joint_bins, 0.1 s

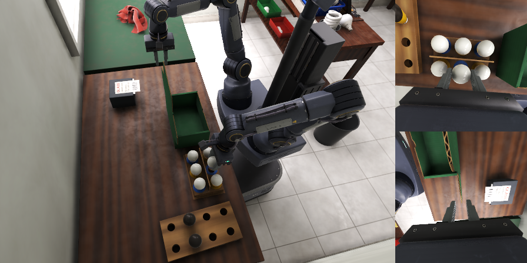R joints -11 13 4 78 -20 95 -66, 434 -225 240, -1 0 -100, 99 -17 -1, 25. L joints -27 0 -18 118 -24 54 10, 379 220 96, 20 -4 -98, -15 -99 1, 44. Torso joints 352. Camera 636 579 944, -25 -50 -83, -92 38 5

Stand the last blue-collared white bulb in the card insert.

128 128 128 128 128 128 128 58 129 130 127 131 128 123 128 95 128
